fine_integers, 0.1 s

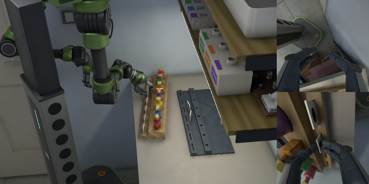R 443 8 855, 39 -2 -92, -69 65 -30, 11, tips 0 -22 146, 12 6 146, -12 6 145. L 212 219 896, 0 -1 -100, 87 50 0, 31, tips 0 25 146, 12 -23 147, -12 -24 147. Base. Camera -478 -1453 2108, 41 70 -59, 84 -54 -5
44335,826,85512,-11531,25255,-2537,1123,0,-2227,14566,1152,622,14559,-1151,590,14549,21236,21923,89648,15736,27148,-96,3136,0,2480,14565,1151,-2343,14680,-1152,-2389,14665,0,0,0

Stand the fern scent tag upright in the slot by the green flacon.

44349,615,89192,-11780,25262,-2631,1130,0,-2243,14566,1151,612,14576,-1151,576,14551,21220,21910,89655,15737,27148,-93,3150,0,2473,14569,1151,-2298,14687,-1152,-2399,14659,11,12,0
